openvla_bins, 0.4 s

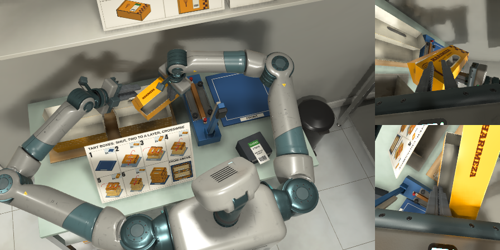R -65 -114 1501, -12 39 91, -68 -70 21, 1. L -200 -132 1432, 58 -21 79, 44 -74 -52, 22. Base. Camera 1578, 3 -48 -88

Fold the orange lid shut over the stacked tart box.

129 127 128 128 129 128 0 117 130 121 128 128 128 44 128 128 128
